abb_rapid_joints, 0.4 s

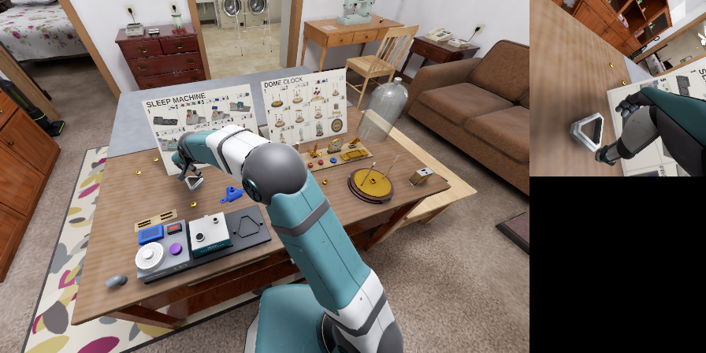R joints -50 41 79 21 -20, 507 532 68, 20 -9 -98, 41 91 0, 76, tips 15 1 124, 21 92 126, 4 92 125. Torso joints 485. Base. Head 7 50. Camera 17 182 653, 64 8 -76, 12 -99 0
MoveAbsJ [-49.8,41.0,79.1,21.1,-20.4], vmax, fine, tool0;
g_MoveTo 75.8;
Set_thumb [15.1,1.4,124.4];
Set_index [20.9,92.2,125.8];
Set_middle [4.0,92.2,125.4];
Set_torso [485.1];
Set_base [0.0,0.0,0.0];
Set_head [6.7,49.6];

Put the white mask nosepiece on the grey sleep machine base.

MoveAbsJ [-50.6,42.6,81.5,17.1,-20.3], vmax, fine, tool0;
g_MoveTo 75.9;
Set_thumb [15.3,1.2,124.3];
Set_index [20.8,92.4,125.7];
Set_middle [4.1,92.0,125.4];
Set_head [6.9,49.6];
